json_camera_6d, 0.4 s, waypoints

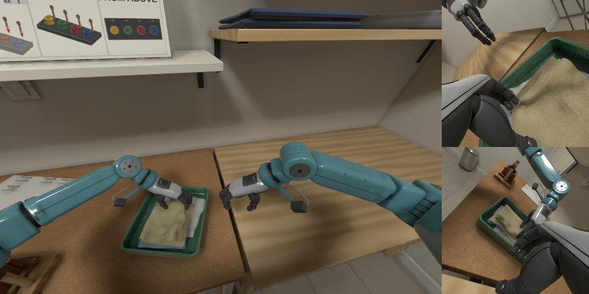R 55 180 447, -5 78 62, -99 -11 6, 50, tips 15 14 124, 21 80 126, 4 79 125. L -165 217 542, 4 78 62, -100 5 1, 62, tips 15 -8 125, 21 -86 126, 4 -86 125. Base. Head -12 38. Camera 535, 0 -79 -62
{"right": {"position": [0.055, 0.180, 0.447], "rotation": [-0.121, 0.613, -0.781, -0.991, -0.115, 0.064], "gripper": 0.050, "thumb": [0.015, 0.014, 0.124], "index": [0.021, 0.080, 0.126], "middle": [0.004, 0.079, 0.125]}, "left": {"position": [-0.165, 0.217, 0.542], "rotation": [0.021, 0.618, -0.786, -0.999, 0.046, 0.009], "gripper": 0.062, "thumb": [0.015, -0.008, 0.125], "index": [0.021, -0.086, 0.126], "middle": [0.004, -0.086, 0.125]}, "base": [0.000, 0.000, 0.000], "head": [-0.209, 0.664]}

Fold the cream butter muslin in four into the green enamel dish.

{"right": {"position": [0.055, 0.180, 0.447], "rotation": [-0.121, 0.613, -0.781, -0.991, -0.115, 0.064], "gripper": 0.050, "thumb": [0.015, 0.014, 0.124], "index": [0.021, 0.079, 0.126], "middle": [0.004, 0.080, 0.125]}, "left": {"position": [-0.165, 0.219, 0.543], "rotation": [0.021, 0.618, -0.786, -0.999, 0.045, 0.009], "gripper": 0.063, "thumb": [0.015, -0.008, 0.125], "index": [0.021, -0.085, 0.125], "middle": [0.004, -0.086, 0.125]}, "base": [0.000, 0.000, 0.000], "head": [-0.212, 0.664]}
